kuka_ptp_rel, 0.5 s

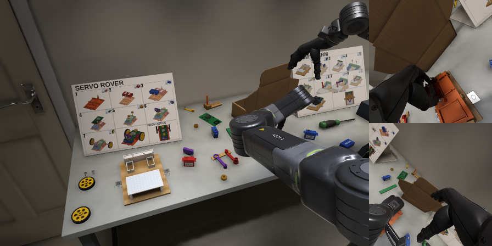R joints 87 63 -61 120 -110 92 -126, 447 -272 307, 0 1 -100, 100 -5 0, 96, tips 15 -12 123, 21 106 124, 4 106 125, -13 107 122, -28 104 102. L joints 71 -11 -88 71 36 -81 68, 463 -179 61, -3 12 -99, -96 27 6, 23, tips 15 -20 124, 14 -70 125, 6 -45 62, -10 -43 56, -22 -42 51. Torso joints 326. Base. Camera -16 535 667, 70 -42 -57, -54 -84 -4

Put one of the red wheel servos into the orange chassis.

R: PTP_REL {A1 -0.03, A2 0.10, A3 0.02, A4 0.01, A5 0.03, A6 -0.07, A7 -0.05}
L: PTP_REL {A1 -1.81, A2 3.54, A3 -0.11, A4 5.01, A5 -3.56, A6 2.88, A7 3.80}
L: GRIP(7.6)
